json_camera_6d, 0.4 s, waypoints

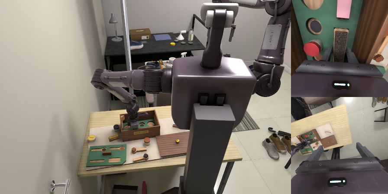R 419 -328 1123, 4 80 59, 99 3 -10, 110. L -76 247 1406, 3 80 60, 16 59 -79, 47. Base. Camera 1878, -3 -80 -60
{"right": {"position": [0.419, -0.328, 1.123], "rotation": [0.098, -0.595, 0.798, 0.995, 0.029, -0.100], "gripper": 0.110}, "left": {"position": [-0.076, 0.247, 1.406], "rotation": [0.987, -0.119, 0.110, 0.159, 0.586, -0.795], "gripper": 0.047}, "base": [0.000, 0.000, 0.000]}

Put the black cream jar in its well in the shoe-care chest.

{"right": {"position": [0.419, -0.328, 1.123], "rotation": [0.098, -0.595, 0.797, 0.995, 0.029, -0.100], "gripper": 0.110}, "left": {"position": [-0.079, 0.222, 1.388], "rotation": [0.987, -0.119, 0.110, 0.159, 0.586, -0.794], "gripper": 0.047}, "base": [0.000, 0.000, 0.000]}
